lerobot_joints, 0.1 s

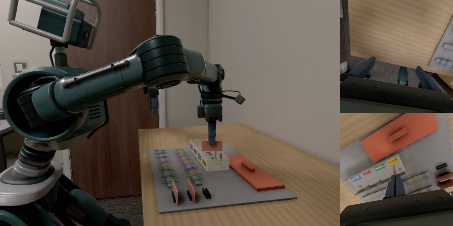R joints 109 30 -106 90 -74 85 -111, 495 -129 97, 0 -1 -100, -21 -98 1, 1. L joints 102 70 -79 124 -74 105 -123, 344 282 147, 0 0 -100, 0 -100 0, 110. Torso joints 266. Base. Camera 258 -800 305, 15 98 -16, 99 -16 -2
{"right_j1.pos": 109.5, "right_j2.pos": 29.9, "right_j3.pos": -106.0, "right_j4.pos": 89.9, "right_j5.pos": -73.6, "right_j6.pos": 84.6, "right_j7.pos": -110.8, "right_grip.pos": 1, "left_j1.pos": 101.7, "left_j2.pos": 69.9, "left_j3.pos": -79.5, "left_j4.pos": 124.4, "left_j5.pos": -74.1, "left_j6.pos": 105.3, "left_j7.pos": -122.9, "left_grip.pos": 100, "t1.pos": 266.5, "forward.pos": 0.0, "left.pos": 0.0, "turn_left.pos": 0.0}

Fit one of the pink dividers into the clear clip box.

{"right_j1.pos": 107.2, "right_j2.pos": 24.9, "right_j3.pos": -104.5, "right_j4.pos": 85.1, "right_j5.pos": -74.3, "right_j6.pos": 84.8, "right_j7.pos": -121.6, "right_grip.pos": 0, "left_j1.pos": 101.7, "left_j2.pos": 69.9, "left_j3.pos": -79.4, "left_j4.pos": 124.5, "left_j5.pos": -74.0, "left_j6.pos": 105.3, "left_j7.pos": -122.9, "left_grip.pos": 100, "t1.pos": 266.5, "forward.pos": -0.2, "left.pos": -0.1, "turn_left.pos": 0.0}
